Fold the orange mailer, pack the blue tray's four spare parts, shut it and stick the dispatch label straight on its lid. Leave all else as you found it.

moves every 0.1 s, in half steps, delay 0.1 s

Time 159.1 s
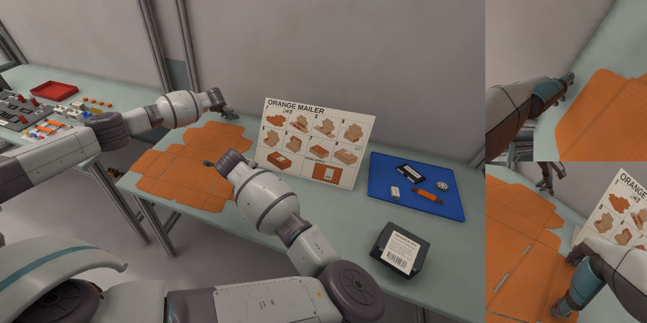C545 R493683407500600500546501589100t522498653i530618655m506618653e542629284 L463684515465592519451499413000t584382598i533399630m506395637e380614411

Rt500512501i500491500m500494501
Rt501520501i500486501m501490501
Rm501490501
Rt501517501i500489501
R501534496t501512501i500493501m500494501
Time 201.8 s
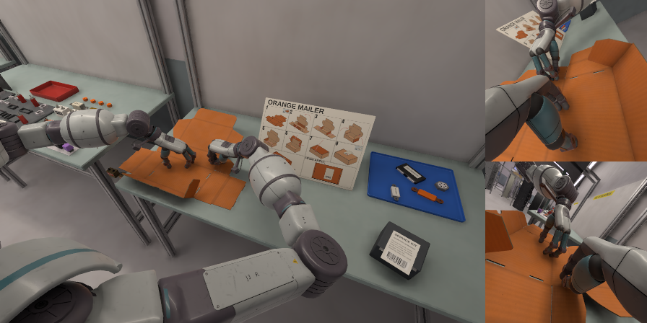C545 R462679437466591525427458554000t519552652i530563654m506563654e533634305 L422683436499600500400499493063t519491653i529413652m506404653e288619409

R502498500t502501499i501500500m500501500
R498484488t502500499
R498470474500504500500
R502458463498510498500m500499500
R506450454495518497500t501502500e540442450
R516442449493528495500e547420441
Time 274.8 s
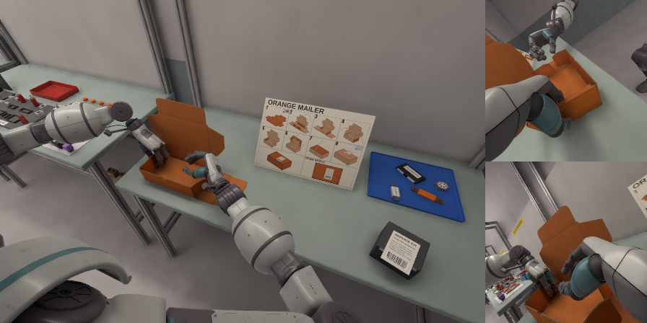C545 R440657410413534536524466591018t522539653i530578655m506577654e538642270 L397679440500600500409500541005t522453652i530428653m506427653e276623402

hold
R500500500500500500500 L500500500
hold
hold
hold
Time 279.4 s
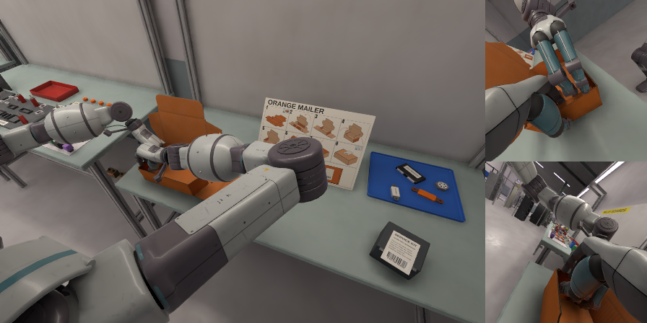C545 R395667422460587527428451549022t521539653i529584656m506578654e525590339 L397680440500600500409500541005t521455652i530430653m506428653e276623402

Ri500489498
R498524502497500494500i500488498
R498508502494498491500i500487498
R498490502491496485500i500487497
R496482503488492478500i500488497m500501501
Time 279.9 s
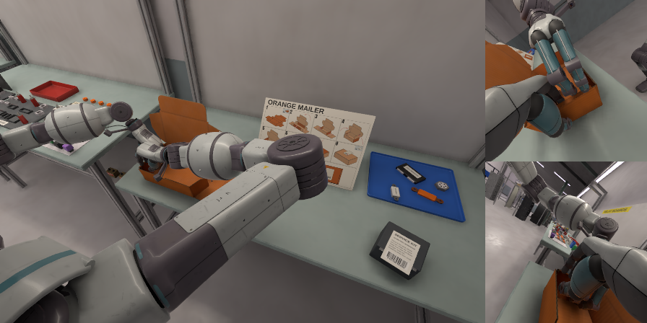C545 R395666422461588526427453549019t521539653i530579655m506577654e524588340 L397680440500600500409500541005t521455652i530430653m506428653e276623402

R496480503485490474500
R497484505483488472500
R497490505483488472500i500504501
R499504504489494482500i500507502
R501518504494498491500i500507502
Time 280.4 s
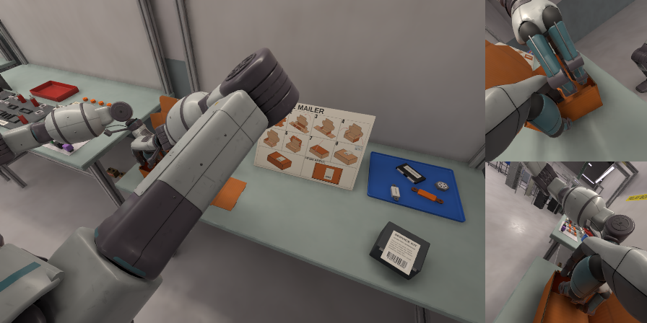C545 R395663422478597512415475546016t521539653i530572653m506578655e504550352 L397680440500600500409500541005t520455652i530430653m506428653e276623402

R504528499
R504526499m500501500
R500530500
R496528503i499502500m500503501 Lt501490497
R498524500i500501500m500505502 Lt501489497
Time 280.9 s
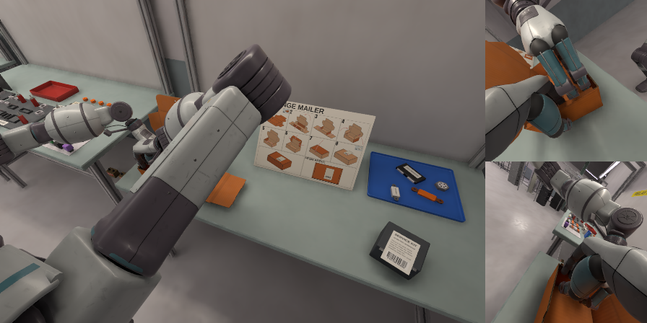C545 R395668422480597511414477546017t521539653i530577655m506575653e500549355 L396680440500600500409500541006t520456652i529431653m506429653e276623402

R500522500 Li500505498
hold
Rm500500502
R500502502500500500500m499499501
Rm499498501 Lt502488497
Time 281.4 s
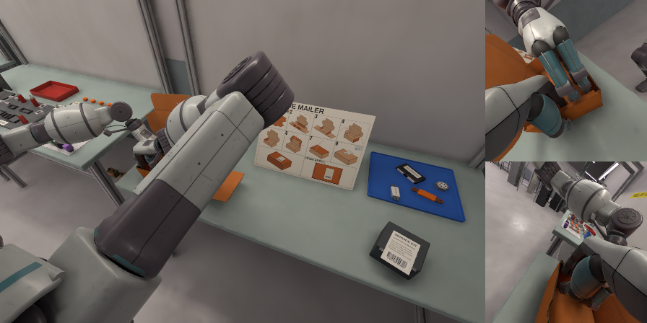C545 R395668422479597513414475546020t521539653i530578655m506581655e502552354 L396680440500600500409500541006t520457653i530432653m506429653e276623402

Rm500498500
hold
Li500506498m500502499
Rm500502501
R500502502500500500500
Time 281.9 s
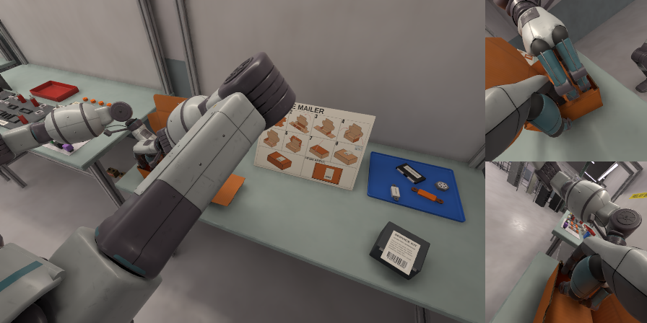C545 R395668422479597513415475546018t521539653i530578655m506576655e503552354 L396680440500600500409500541005t520455653i530431653m506429653e276623402

hold
Rm500503501
hold
R500500502
hold
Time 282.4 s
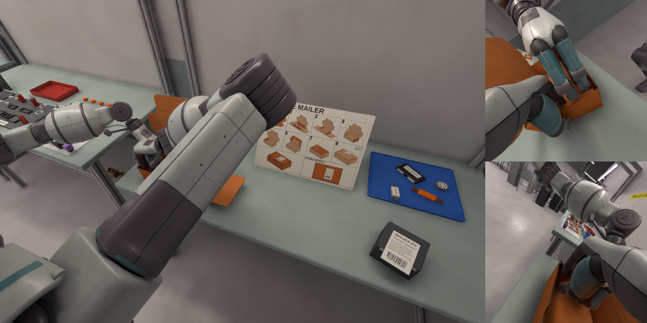C545 R396668422479597513415475546018t521539653i530578655m506577655e503553354 L396680440500600500409500541005t520455653i530431653m506429653e276623402

Rm500503501
R498502500
Rm499504500
Rt500497500i500502500m499507500 L500504500497500496500
Rt500493500i500506500m500511500 L496506503494502489500
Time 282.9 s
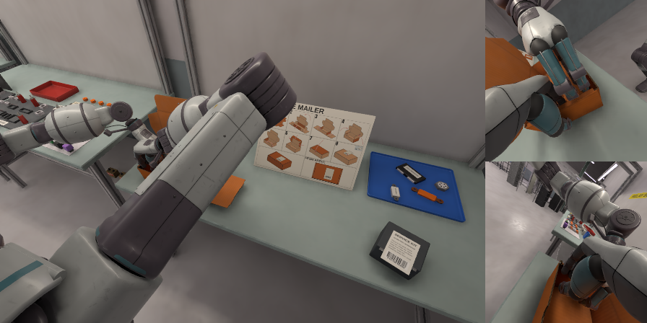C545 R396668422479597513415475546019t521538653i530578655m506577654e503552353 L397680440500600500409500541005t520455653i530431653m506428653e276623402

R500492500498504502500t500491500i500509500m500515501 L492508503493502485500
R499474496501512508500t500492500i500508500m500515501 L490510504493504483500
R508460488509518515500m500511500 L492510503493502485500
R523460482514524520500m500501500
R535462482516528522500m500494500
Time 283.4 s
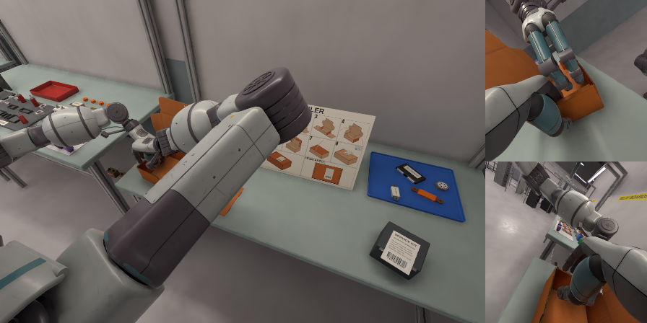C545 R396662421474595519421468553043t521528653i530588655m505596654e511557349 L395680441513599494411514543005t520454652i530430653m506427654e273625399

R539464481516530522500 Lt502492498m500505498
R532472486513524516500m500496500
hold
R502498500 L498508502
R498502502
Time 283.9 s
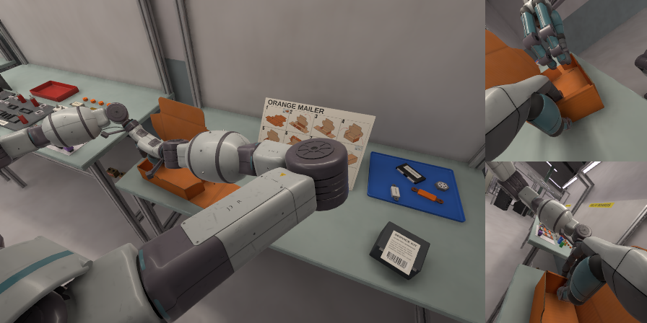C545 R403655418467588533437453562040t521528653i530588655m505589654e532584330 L396680441513599495411514543005t520454652i530430653m506427653e273626399

hold
hold
Re507528491
Re508546486
Re506552487
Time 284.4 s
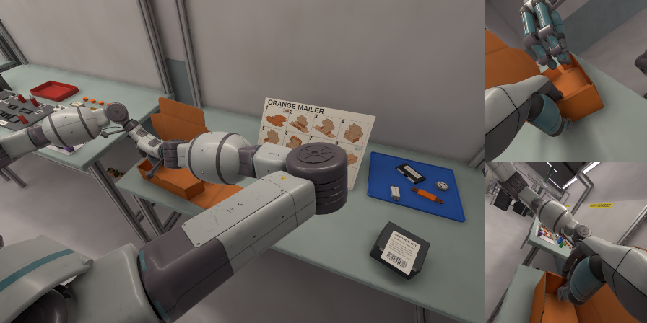C545 R403655418467588533437453562040t521528653i530588655m505589654e532586329 L395680441513599494411514543005t520454652i530430653m506427653e273626399

Re507552485
Re506554485
Re503556483
Re501560484
Re499564482 Lt503492497
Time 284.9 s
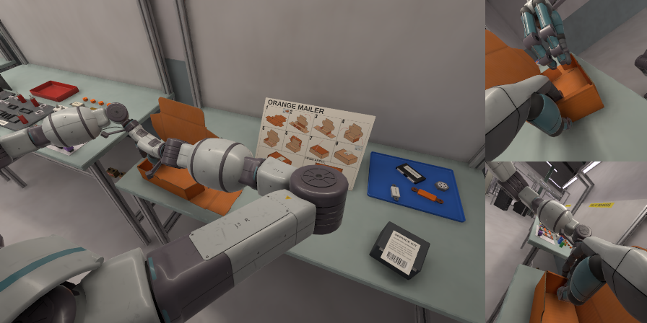C545 R403655418467589533437453562040t521528653i530588655m505589654e533600325 L396680441513599494411514543005t520454652i530430653m506427653e273626399

Re497566482
Re495568481
R500502502e493572481
Re490574479
Re487570482
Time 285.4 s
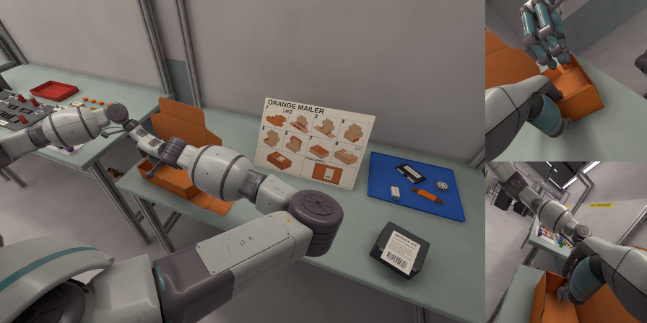C545 R403655418467588533437453562040t521528653i530588655m505589654e532616321 L396680441513599494411514543005t521454652i530430653m506428653e273626399

hold
hold
hold
hold
R545502480503496504500 L500504500501502504500t502495499i500505499m500503499
R587504463503490506500 L500502500504506510500t500499500i500501500m500501500
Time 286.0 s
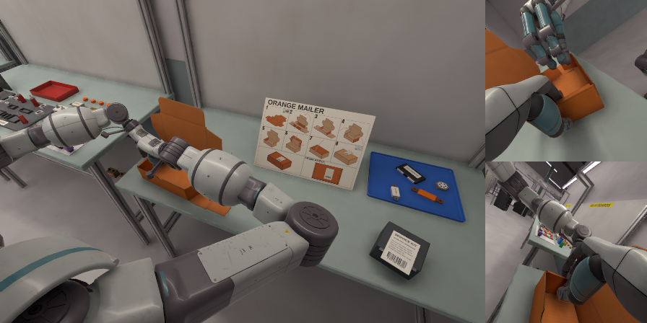C545 R403655418467588533437453562040t521528653i530588655m505589654e531625319 L396680441513599494411514543005t521454652i530430653m506428653e273626399

R598504459503490506500 L502500500504506510500t500501500i500500499m500499500
R581502464503490506500 L502502500503504508500i500500499
R570502470501490504500e537436441 L500502500503504508500t500500499i500499500m500498500
R571500474501492504500e527476432 L500500500505504507500t500501500i500499500
R572502471501492504500e519520422 L502500500506504509500t500504500i500496500m500496500
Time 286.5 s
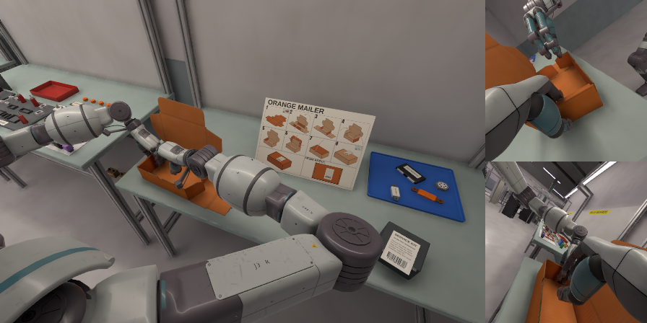C545 R423655409461586533434449555040t521528653i530588655m505589654e544609300 L395680441506600497412507547008t520456652i530428653m506426653e276625401

R575504465501490504500 L504498497504506510500t500508501i500491501m500493501
R587502461503490506500 L504468499t501508501i500491501
R598502459505488505500 L500434502m500496501e500470510
R610506457503488506500 L498410500e496460511
R616506456503490508500 L498410498500500502500t500502500
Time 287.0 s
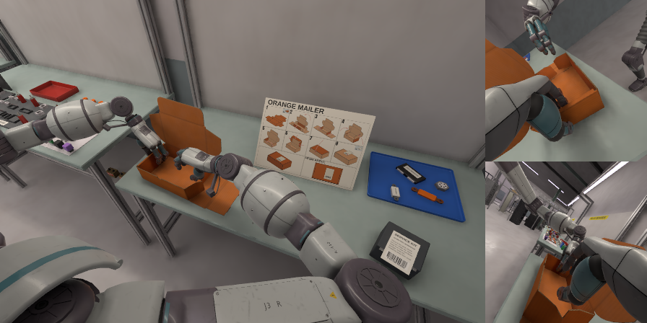C545 R444656400455583532432445548040t521528653i530588655m505589654e547617277 L396674441501600500413501550025t521465653i530418654m506419654e277621403

R620508457503492508500e502502416 L485438509
R621510459503492508500e502492429 L470476517
R606516466501494506500e501496445 L470508517
R584526469501494504500 L483526509
R558554470 L496532503
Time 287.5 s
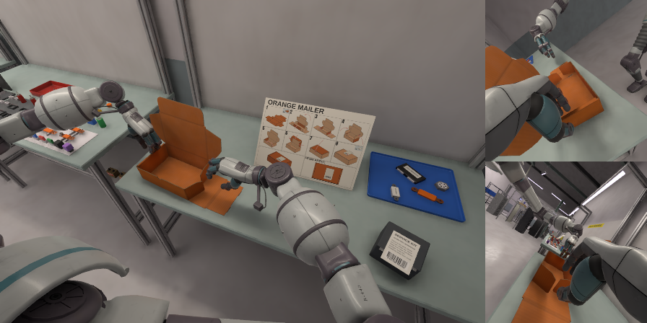C545 R474657389448579532432439541040t521528653i530588655m505589654e547618257 L391662443500600500413500550028t521466653i530418654m506418655e275616404

R539584469 L500532502
R519592479 L496534503m500498501
R505574495 L493534507m500496502
R497544505e495514509 L489532508i499498502m500495503
L487532508i499497502m500494503
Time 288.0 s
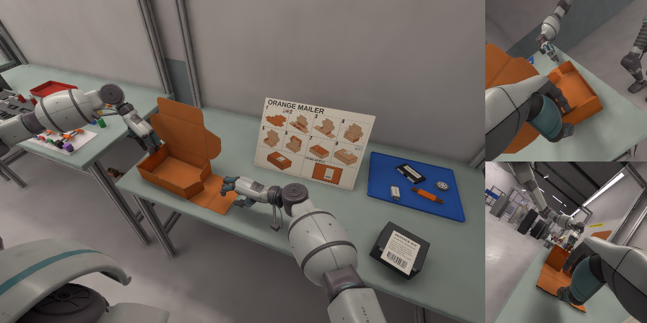C545 R482674382447578531432438539040t521528653i530588655m505589654e545624252 L391664443501600499413502550025t521466653i530420653m506421652e274617403

L489530508m500493503
L491532508m500493503
R503502504 Li499497501
L495532505m500494503
R501502504 Lm500493504
